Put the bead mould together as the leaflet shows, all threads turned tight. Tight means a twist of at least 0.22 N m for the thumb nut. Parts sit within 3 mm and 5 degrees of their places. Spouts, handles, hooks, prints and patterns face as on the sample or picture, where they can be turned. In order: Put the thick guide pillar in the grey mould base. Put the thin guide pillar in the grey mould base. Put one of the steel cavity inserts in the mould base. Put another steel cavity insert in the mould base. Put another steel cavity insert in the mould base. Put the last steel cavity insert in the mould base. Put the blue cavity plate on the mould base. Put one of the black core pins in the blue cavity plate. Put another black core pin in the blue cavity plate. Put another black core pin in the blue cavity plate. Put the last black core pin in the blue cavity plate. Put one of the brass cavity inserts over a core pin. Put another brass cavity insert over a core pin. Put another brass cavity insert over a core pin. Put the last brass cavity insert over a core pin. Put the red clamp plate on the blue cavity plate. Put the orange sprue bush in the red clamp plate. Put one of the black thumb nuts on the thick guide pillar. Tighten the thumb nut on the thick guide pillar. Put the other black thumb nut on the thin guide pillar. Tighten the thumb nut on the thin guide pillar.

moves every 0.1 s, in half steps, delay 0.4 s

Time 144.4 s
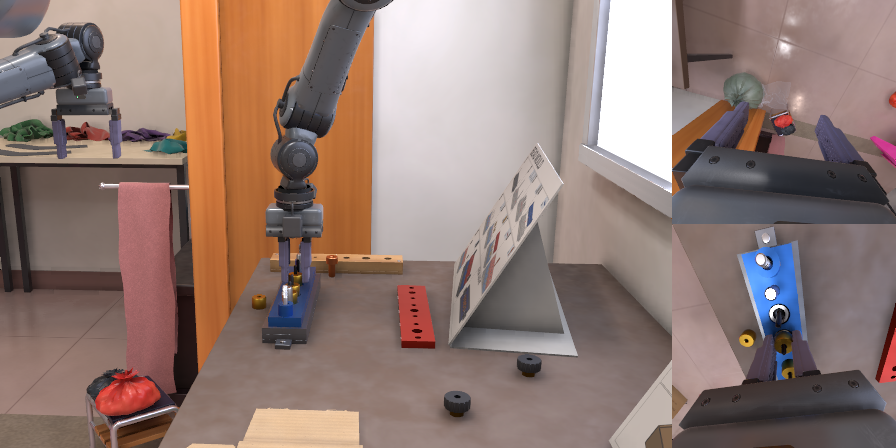C515 R482605555500600500600500494025e510477516 L379557603500600500400500495094e326532537

hold
hold
hold
R500500500500500500511
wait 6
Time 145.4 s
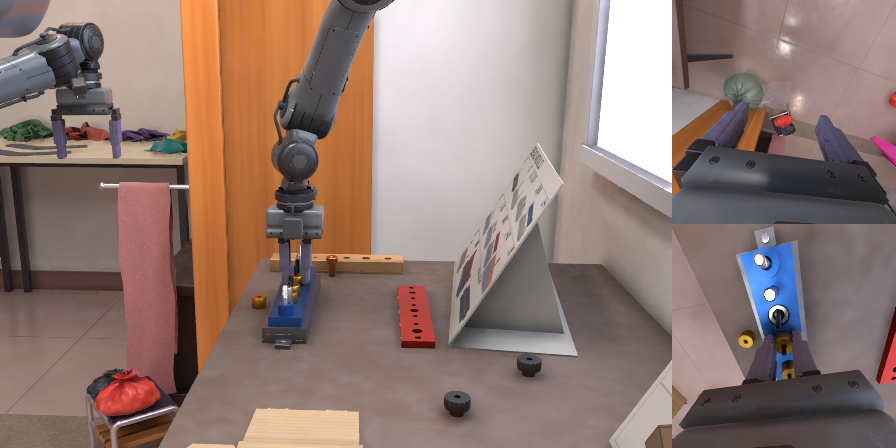C515 R482605555500600500600500494025e510477516 L379557603500600500400500495094e326532537

R498492499
R498478499
R499462502
R499450502500498500500
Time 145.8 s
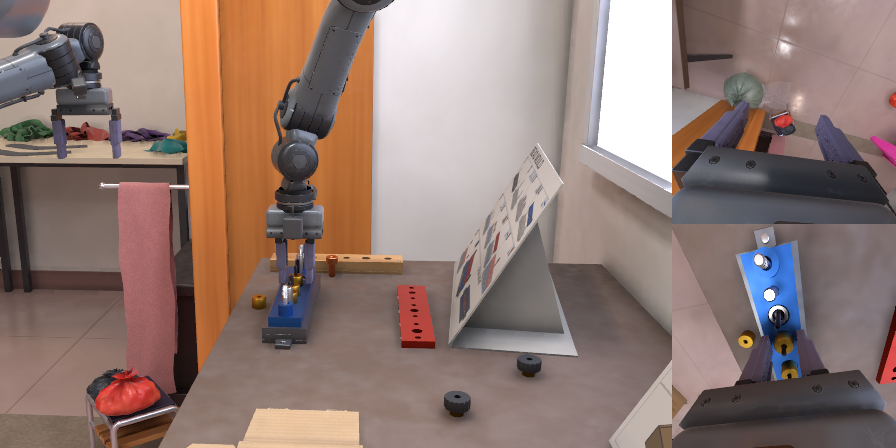C515 R482605555500600500600500494036e510477516 L379557603500600500400500495094e326532537

R494458501500492500500
R488478500500484500500
R479492499500476500500
R473498501500470500500
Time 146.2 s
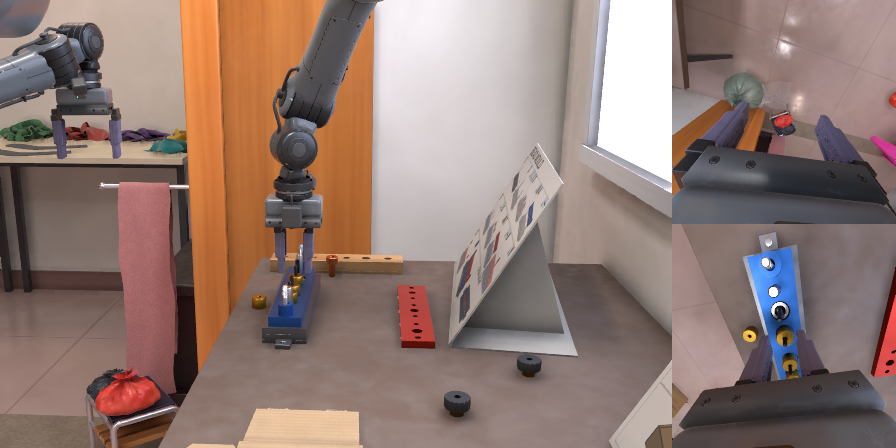C515 R482598555500600500600500494036e510474514 L379557603500600500400500495094e326532537

R470500502500466500500
R468500501500466500500
R471504500500468500500
R475506503500470500500
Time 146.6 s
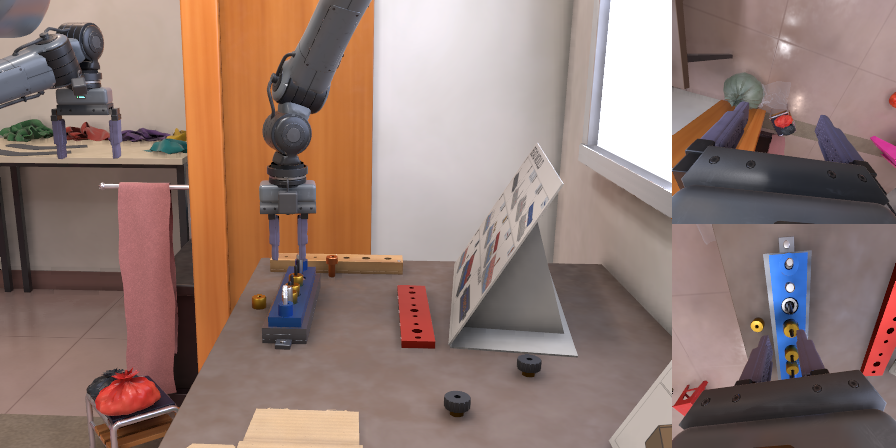C515 R478594555500600500599500512036e511471513 L379557603500600500400500495094e326532537

R475512503500470500500
R475520503500470500500
R475538498500472500500
R477558499500474500500
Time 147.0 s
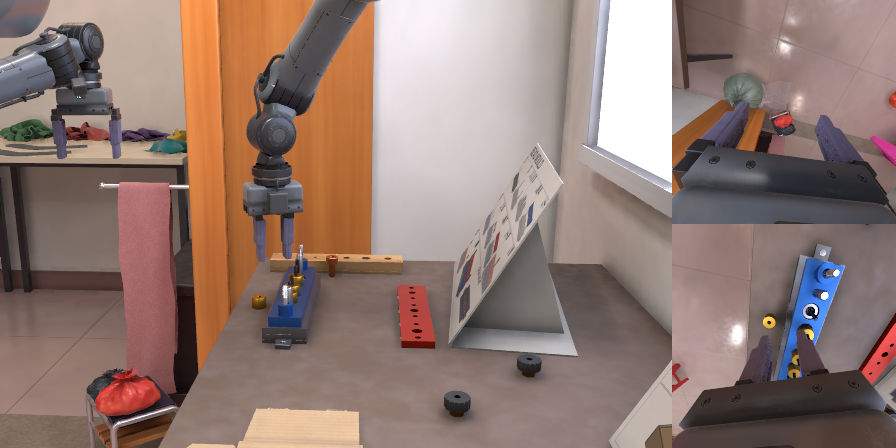C515 R472594555500600500594500534036e510473515 L379557603500600500400500495094e326532537

R481558500500480500500
R492544502
R500524500500498500500
R501508498
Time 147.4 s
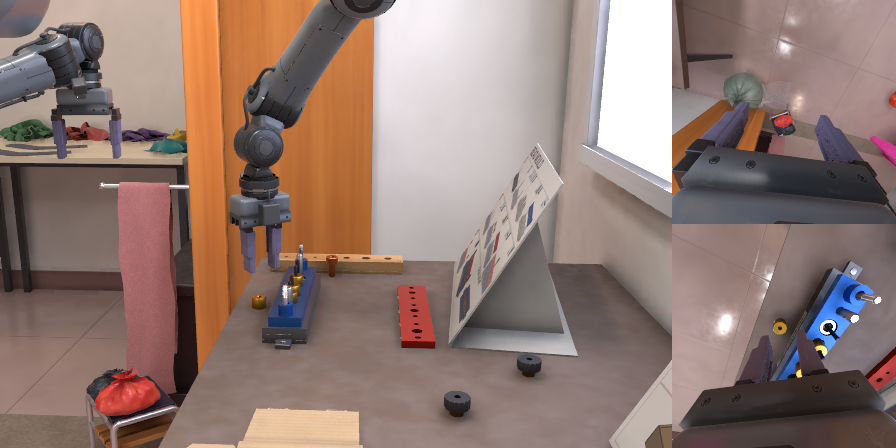C515 R466601555500600500584500554036e509479518 L379557603500600500400500495094e326532537

R500502500
hold
hold
R503506499
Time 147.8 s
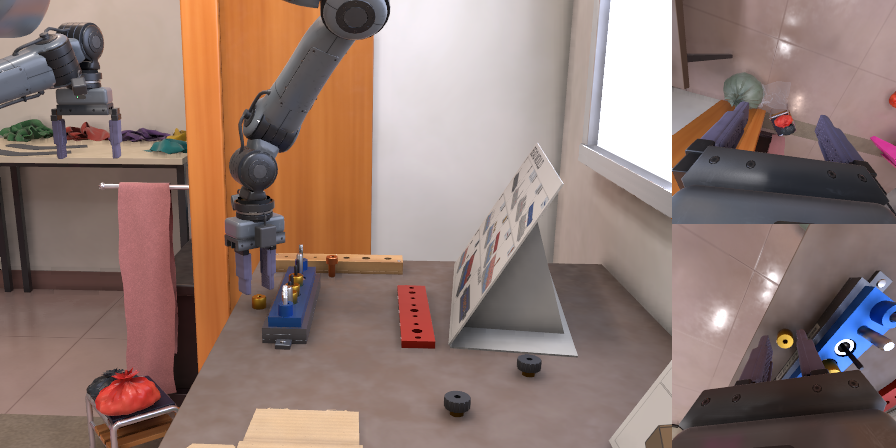C515 R464609556500600500580500560036e506486522 L379557603500600500400500495094e326532537

R503516499
R500522500
R497524501
R500518500
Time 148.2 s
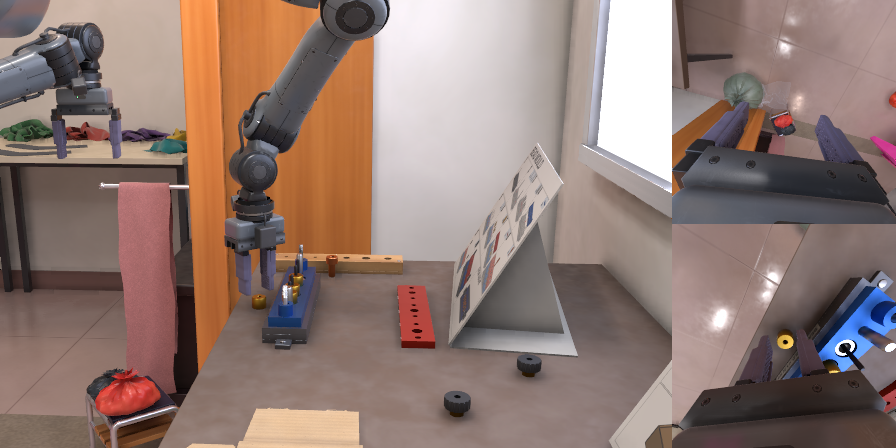C515 R464609556500600500580500560036e506486522 L379557603500600500400500495094e326532537

hold
hold
R499500502500500500464
hold
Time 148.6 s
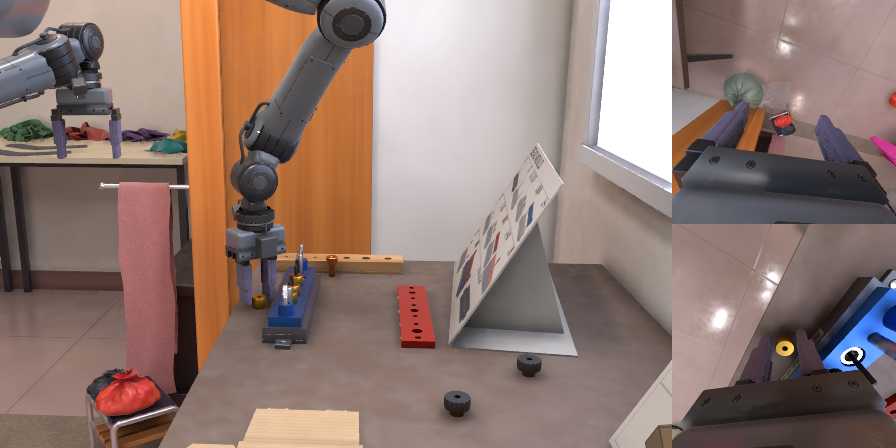C515 R465614556500600500580500560036e505489522 L379557603500600500400500495094e326532537

hold
hold
hold
hold
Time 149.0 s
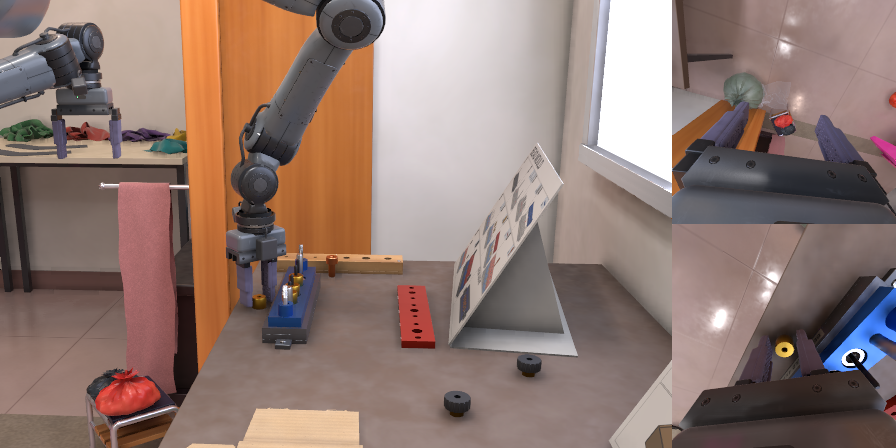C515 R465615556500600500580500560036e505490523 L379557603500600500400500495094e326532537

R500496500
R500482500
R502466501
R506444502500506500500
R511430505500512500500
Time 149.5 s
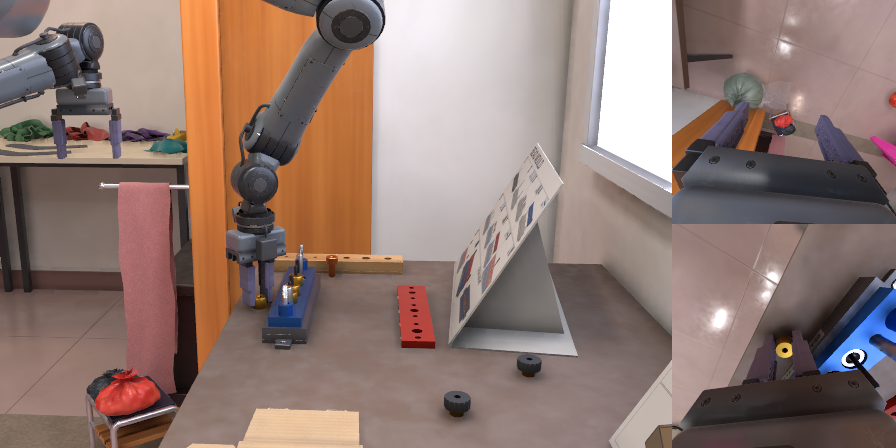C515 R465615556500600500580500560025e505490523 L379557603500600500400500495094e326532537

R520440510500520500500
R526456515500530500500
R530462517500534500500
R532466516500536500500
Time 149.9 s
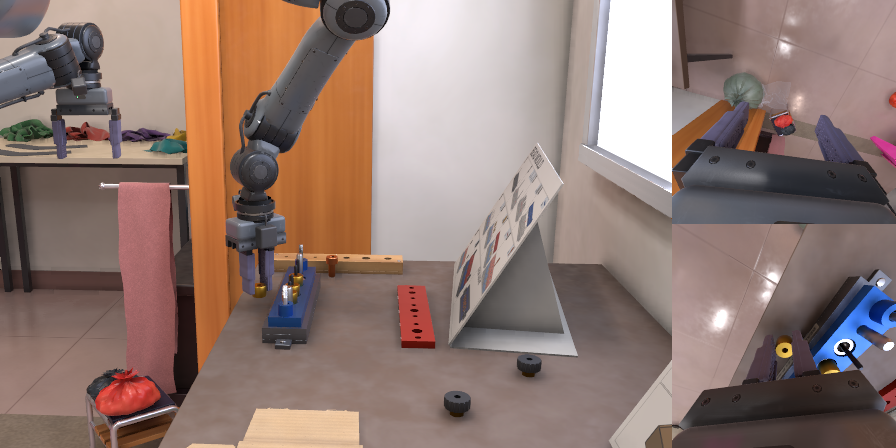C515 R465607556500600500581500558025e507485521 L379557603500600500400500495094e326532537

R532476516500536500500
R531484515500534500500
R530490517500534500500
R530494517500534500500
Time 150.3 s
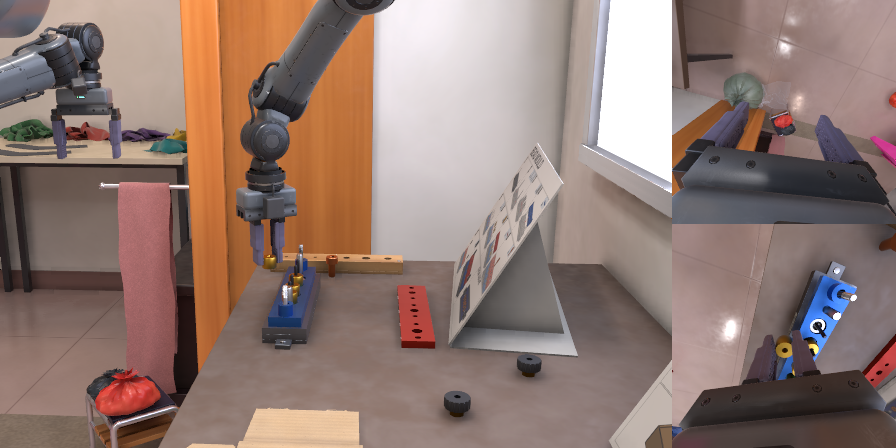C515 R470596559500600500592500540025e509477518 L379557603500600500400500495094e326532537

R526498515500528500500
R520502510500522500500
R513510509500516500500
R508514505500510500500
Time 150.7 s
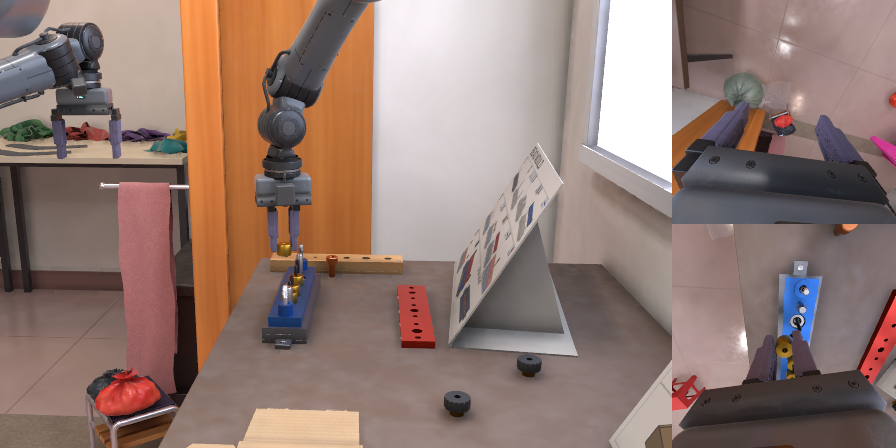C515 R477592562500600500599500514025e510473516 L379557603500600500400500495094e326532537

R503510502
hold
hold
hold
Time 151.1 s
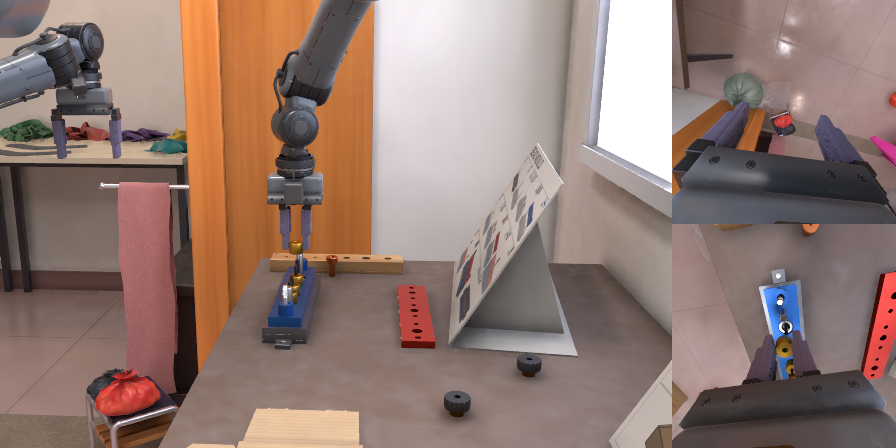C515 R482592565500600500600500496025e510474516 L379557603500600500400500495094e326532537

R500502500
R503504499
R503508499498500499500
R500510500
R497510501
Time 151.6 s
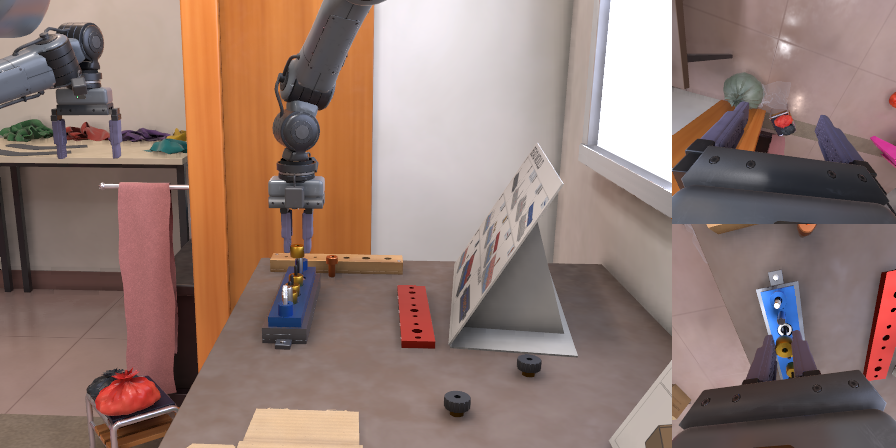C515 R482594565500600500600500494025e510474517 L379557603500600500400500495094e326532537

R500510500
R501510498
R501508498
R500508500
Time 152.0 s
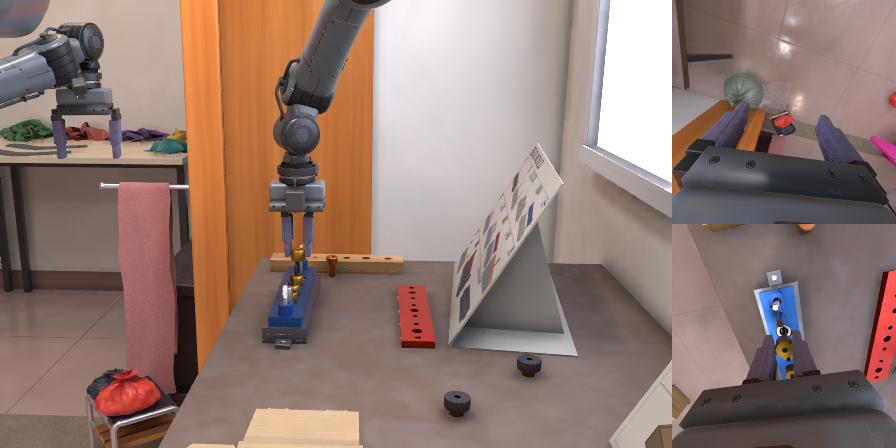C515 R483596565501600500600499494025e510476518 L379557603500600500400500495094e326532537

R500510500
R500510500
R500510500
R500510500
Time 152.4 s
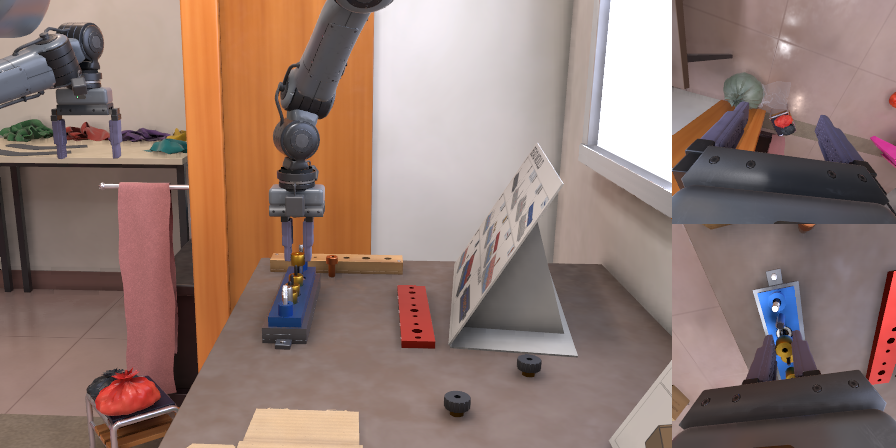C515 R483598565501600500600499494025e509477518 L379557603500600500400500495094e326532537

R500510500
R500510500
R500510500
R500508500
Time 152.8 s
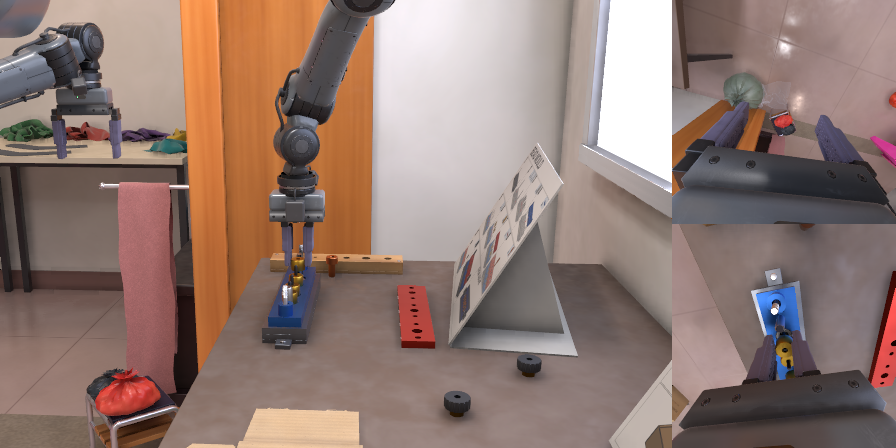C515 R483600565501600500600499494025e509478518 L379557603500600500400500495094e326532537

R499508502
R499510502
R500510500
R501508498
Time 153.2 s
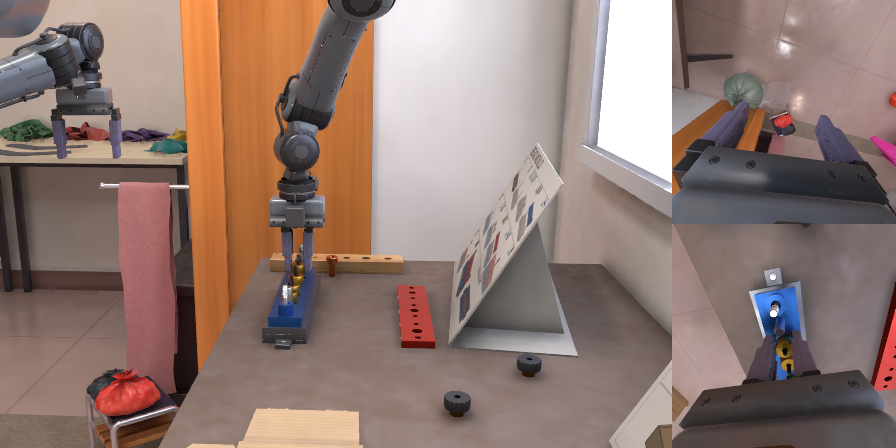C515 R483603565501600500600499494025e508480519 L379557603500600500400500495094e326532537

hold
hold
R500500500
hold
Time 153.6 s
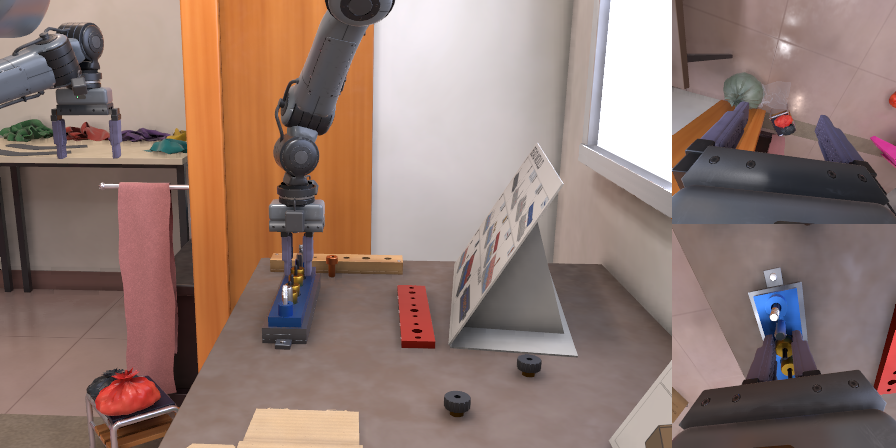C515 R483605565501600500600499494025e508481520 L379557603500600500400500495094e326532537

hold
hold
hold
R500500500500500500511
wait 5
R500494500
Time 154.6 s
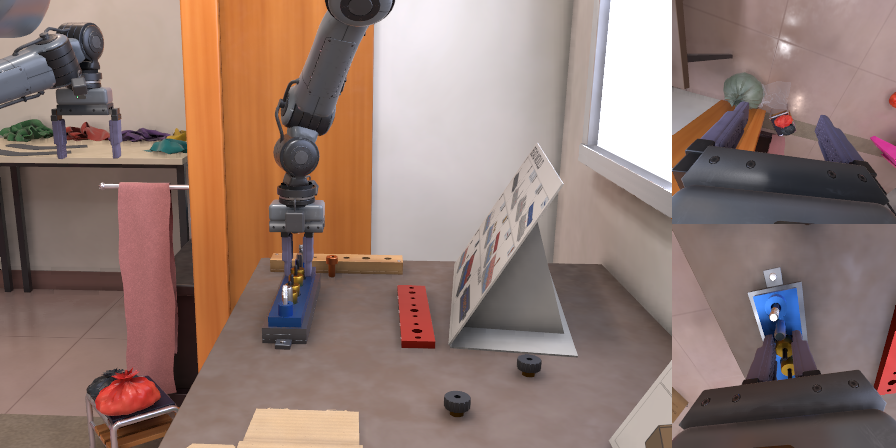C515 R483605565501600500600499494025e508481520 L379557603500600500400500495094e326532537

R500482500
R503466499500500500530
R506452499
R519454493
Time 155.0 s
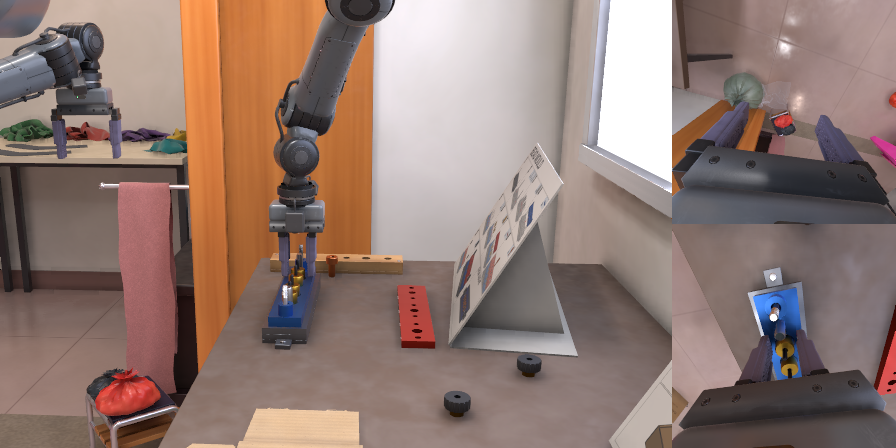C515 R483605565501600500600499494036e508481520 L379557603500600500400500495094e326532537

R545474482
R570494469
R586508463
R595520459
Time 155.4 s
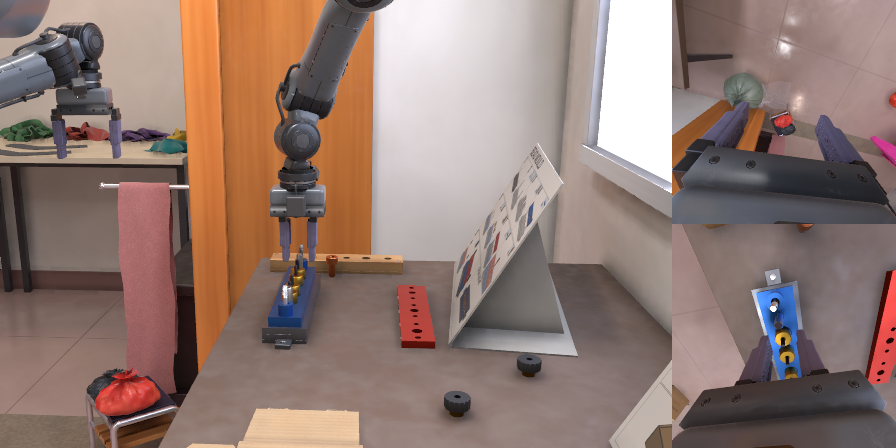C515 R484595564501600500600499494036e510475516 L379557603500600500400500495094e326532537

R595530459
R593534460
R593536460
R592536462
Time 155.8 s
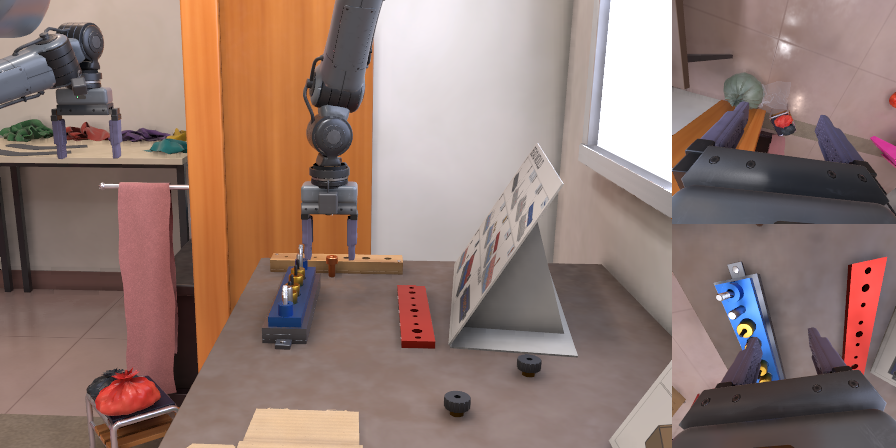C515 R500596558501600500600499494066e511469512 L379557603500600500400500495094e326532537

R586536463
R567534470
R538532482
R516524494
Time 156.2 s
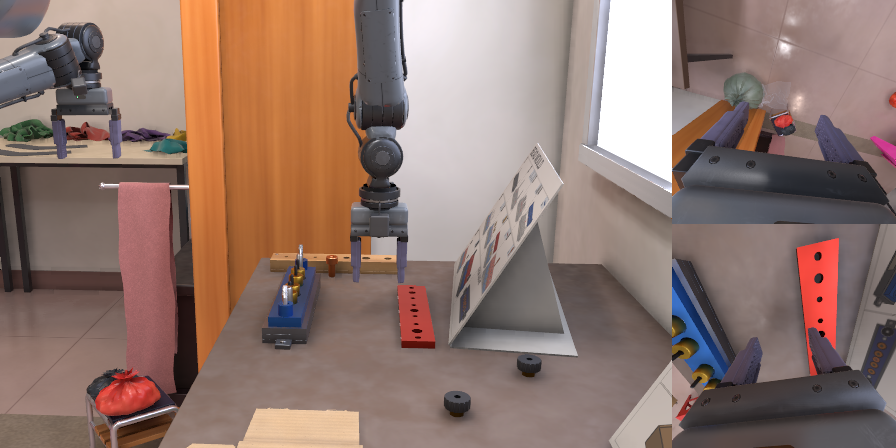C515 R521603549500600500600500494066e512469510 L379557603500600500400500495094e326532537

R506510499500500500500
hold
hold
R500500500
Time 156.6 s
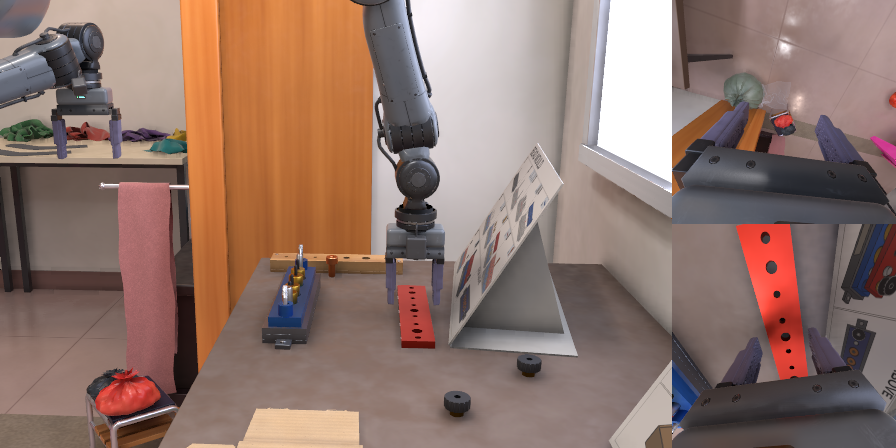C515 R533611543500600500600500494066e511475512 L379557603500600500400500495094e326532537

R500504500
R498512499
R498520499
R498522499
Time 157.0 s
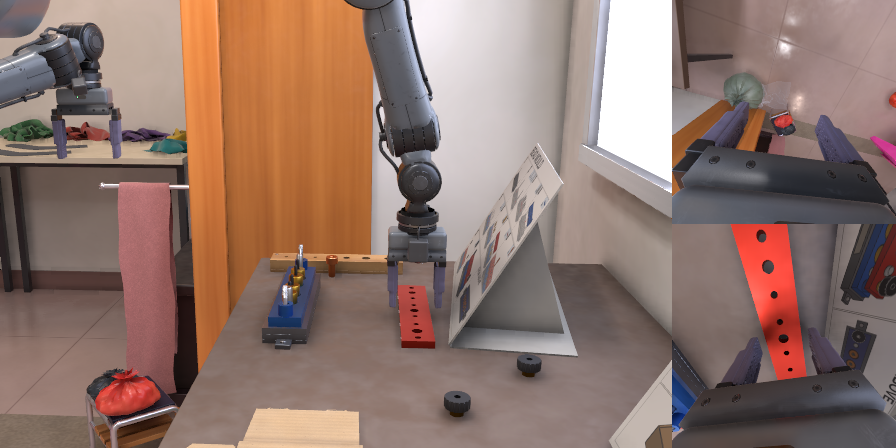C515 R534611543500600500600500494066e510476512 L379557603500600500400500495094e326532537

R500516500
R500508500
hold
hold
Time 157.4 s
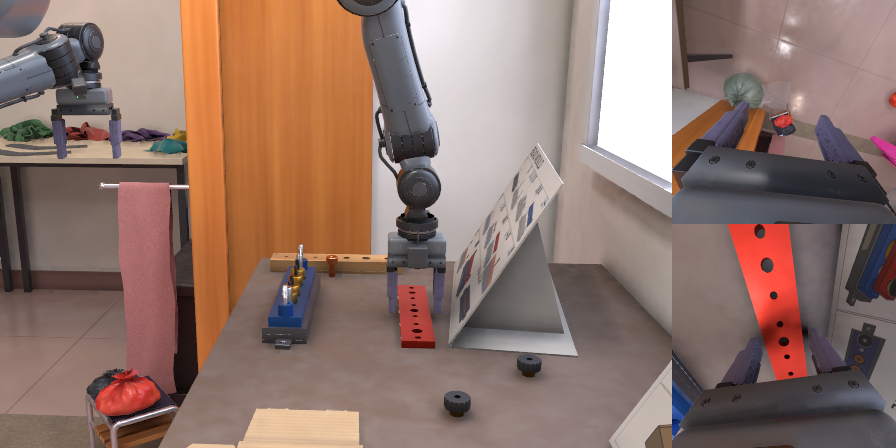C515 R533614543500600500600500494066e510478513 L379557603500600500400500495094e326532537

R500500500500498500460
R500500500500498500460
R500500500500500500460
R500500500500500500460
R500500500500500500490
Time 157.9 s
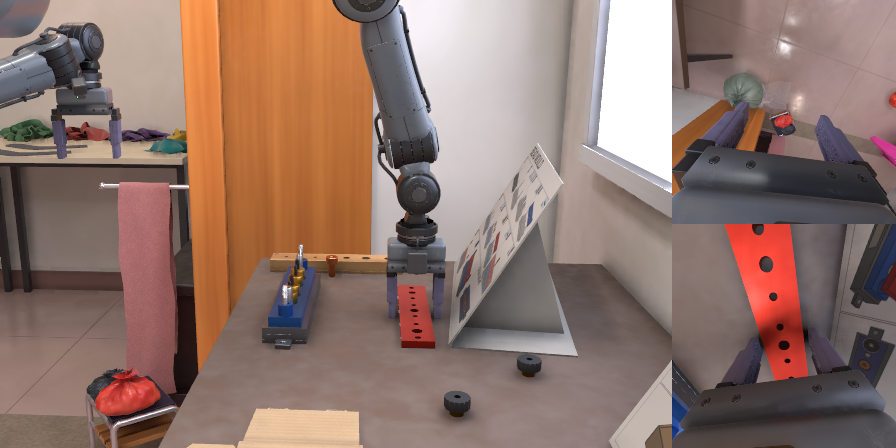C515 R533616543500600500600500494066e509481513 L379557603500600500400500495094e326532537

R500500500500500500490
R500494500500500500490
R500482500
R497468501
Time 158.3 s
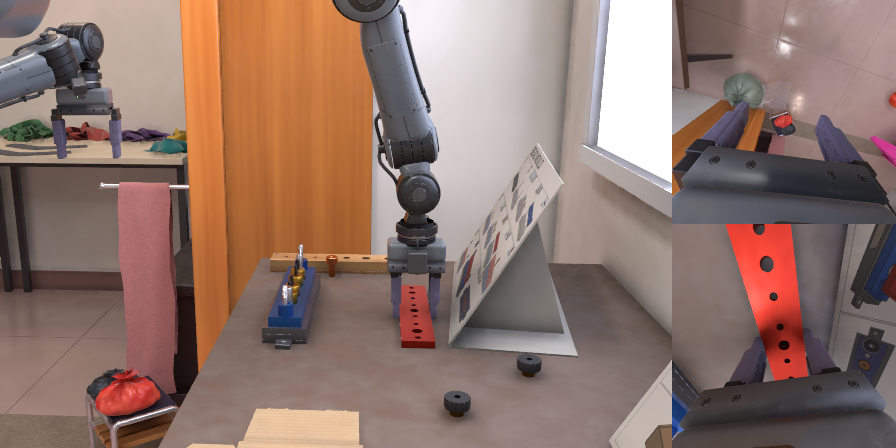C515 R533616543500600500600500495052e509481513 L379557603500600500400500495094e326532537

R489456502
R466450504
R438452507
R421458508
R414460508
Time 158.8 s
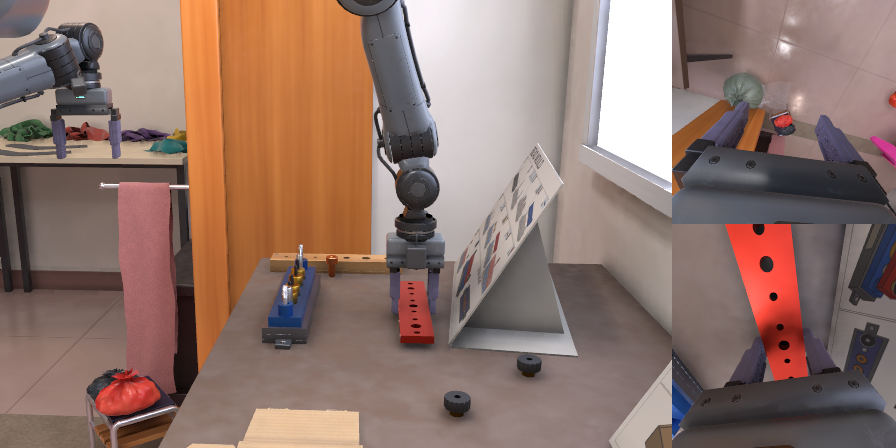C515 R533613543500600500600500495052e510477512 L379557603500600500400500495094e326532537

R414458508
R412456510
R411458509
R410462511
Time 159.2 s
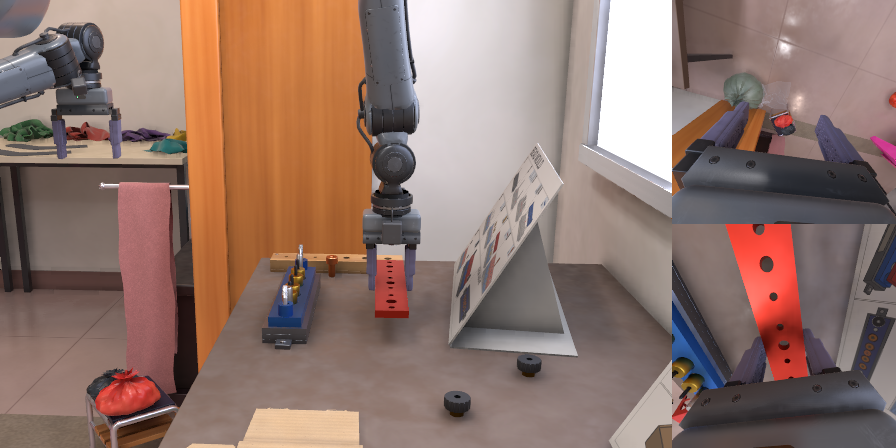C515 R521603544501600500600499495052e512467509 L379557603500600500400500495094e326532537

R414472508
R421484508
R436498506
R463510505
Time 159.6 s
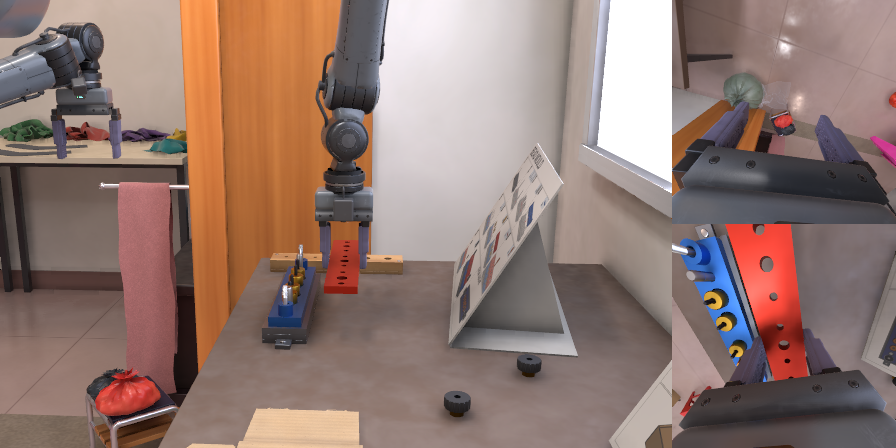C515 R501594546500600500600500495052e512461507 L379557603500600500400500495094e326532537

R484512502502502501500
R496506499
R500500500500500500500
hold
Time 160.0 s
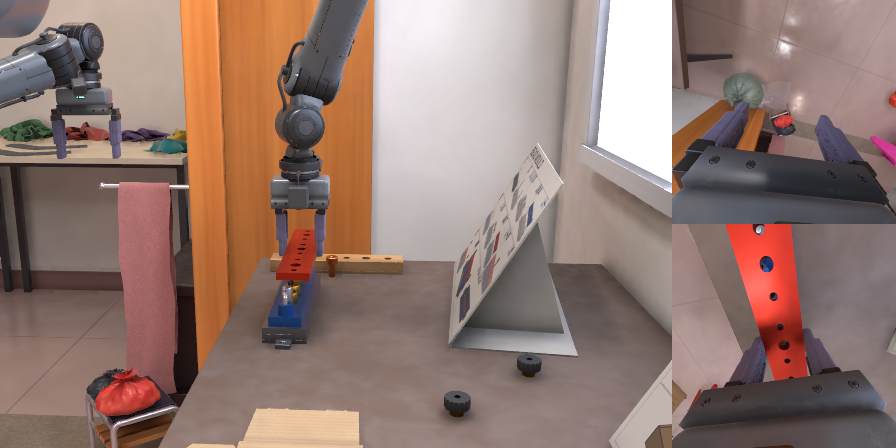C515 R484590548500600500600500495052e512463508 L379557603500600500400500495094e326532537

hold
hold
hold
R502500501
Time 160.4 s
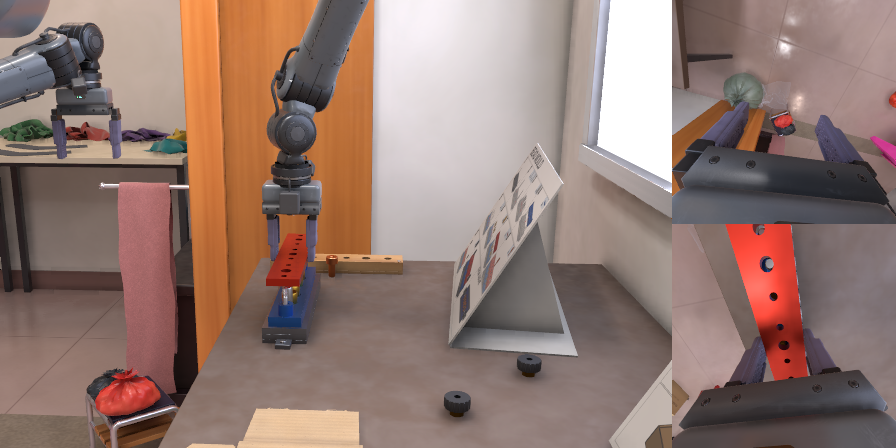C515 R481592548500600500600500494052e512466509 L379557603500600500400500495094e326532537

R502502501
R500506500
R500508500498500499500
R502508501
R502508501
R500508500
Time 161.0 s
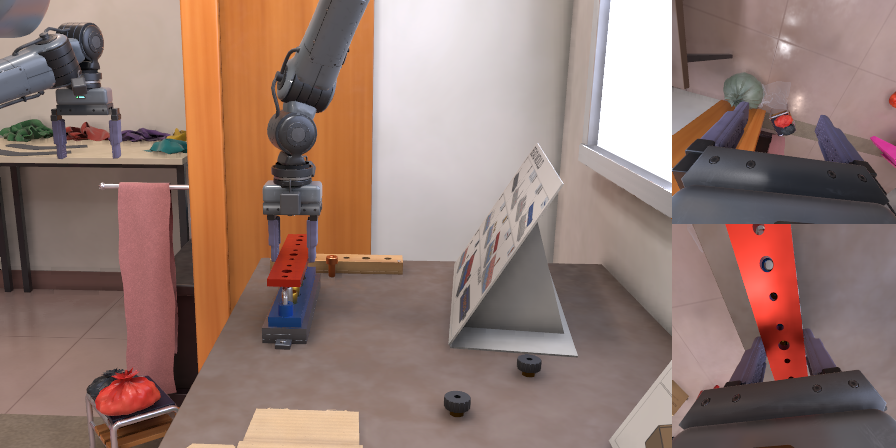C515 R482593548500600500600500494052e512466510 L379557603500600500400500495094e326532537

R500508500
R500508500
R502508501
R501508498
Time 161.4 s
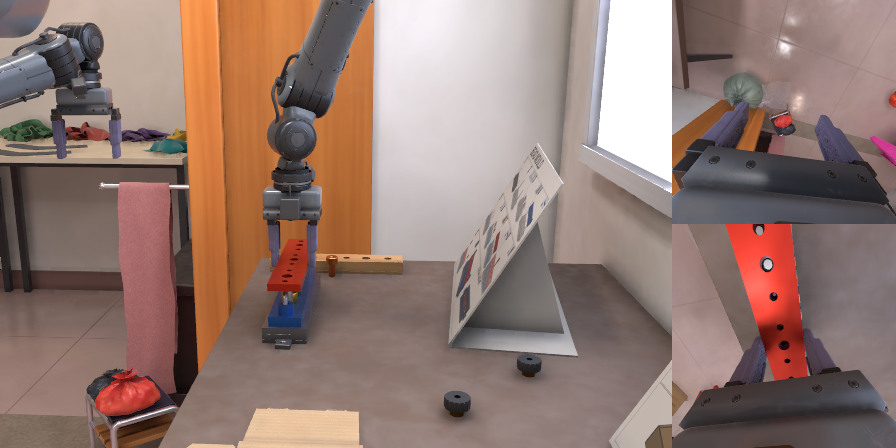C515 R482595548500600499600500494052e512468510 L379557603500600500400500495094e326532537

R499508497
R499508497
R501510498
R501510498
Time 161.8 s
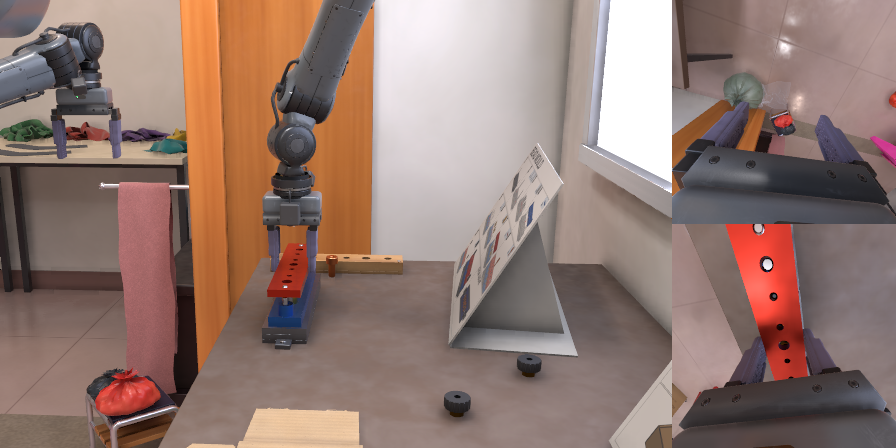C515 R482597548501600500600499494052e511470511 L379557603500600500400500495094e326532537

R501508498
hold
hold
R499502497500500500510
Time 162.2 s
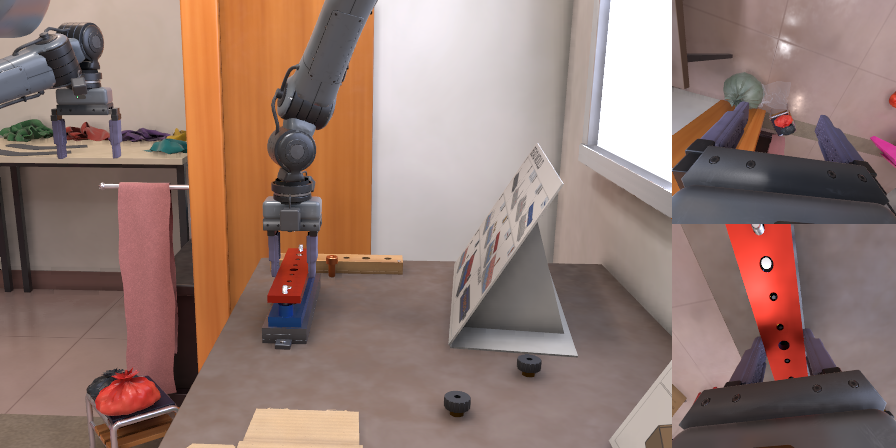C515 R482600548500600500600500494052e511472512 L379557603500600500400500495094e326532537

hold
hold
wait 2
R501488503
R501476503500500500476
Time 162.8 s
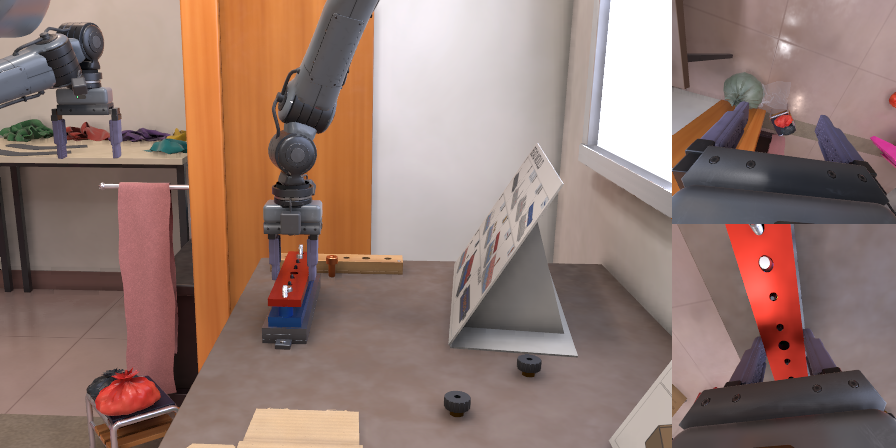C515 R482601548500600500600500494057e511473512 L379557603500600500400500495094e326532537

R503468509
R507466522
R514472545
R522482569
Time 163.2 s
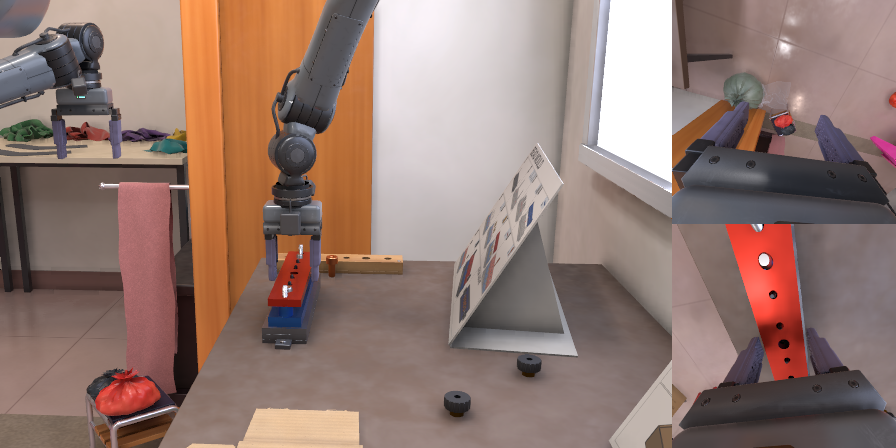C515 R482600548500600500600500494062e511472512 L379557603500600500400500495094e326532537

R525486586
R528488592
R532492594e486532543
R530500593
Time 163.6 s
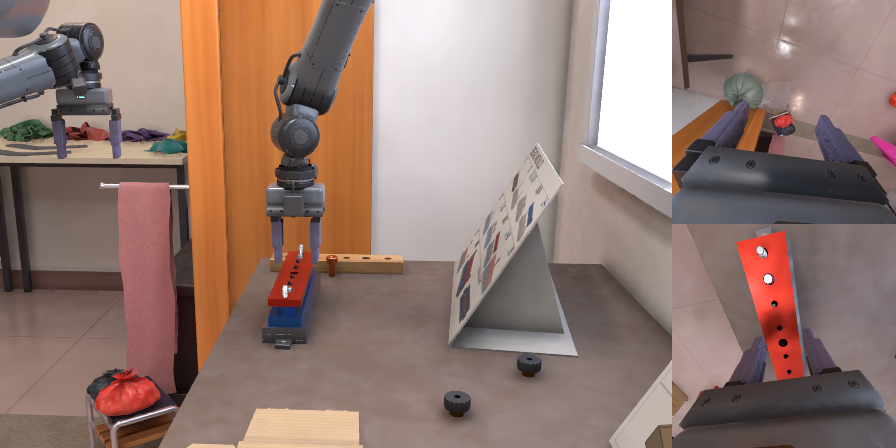C515 R484593555500600500600500494039e511470512 L379557603500600500400500495094e326532537

R528512590
R525528578
R522540569
R517548561
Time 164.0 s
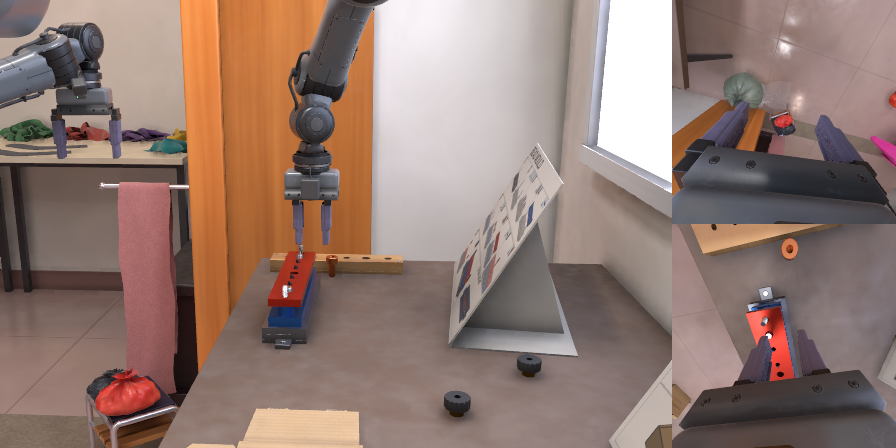C515 R490591573500600499600500494038e509476519 L379557603500600500400500495094e326532537

R513544539
R507532519
R505518503
R503506499
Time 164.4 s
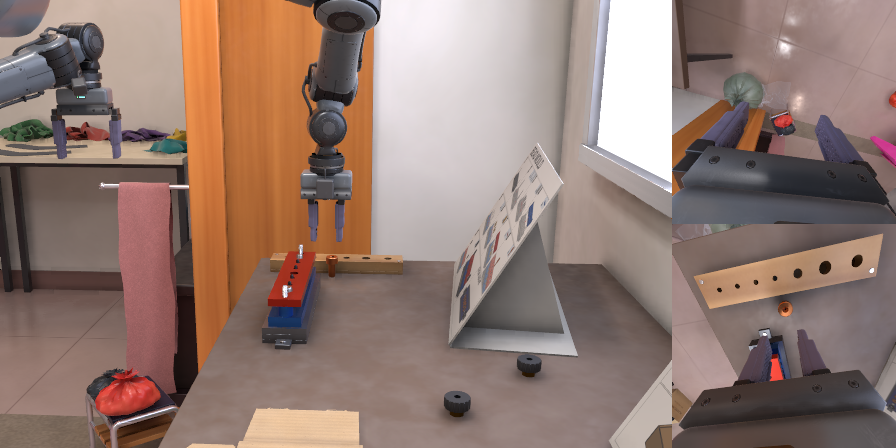C515 R496598593500600499600500494038e501489534 L379557603500600500400500495094e326532537

hold
R500500500502500501500
R500500500
hold
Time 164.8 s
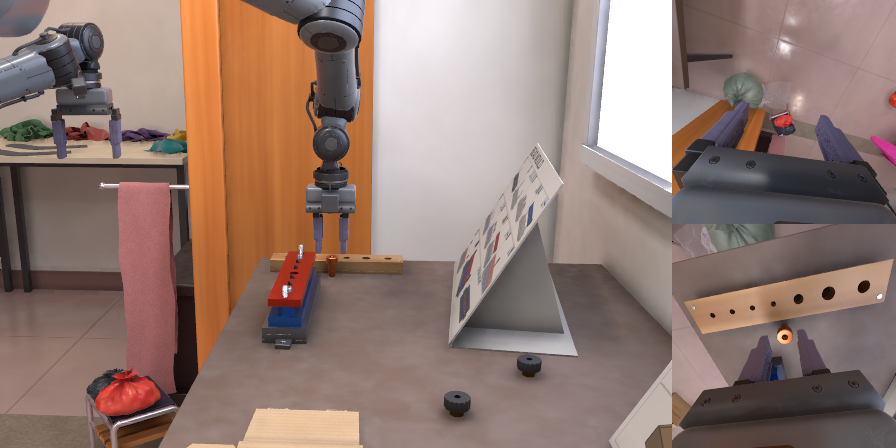C515 R497604597500600499600500494038e498492537 L379557603500600500400500495094e326532537

hold
R501506503
R501516503
R499520502
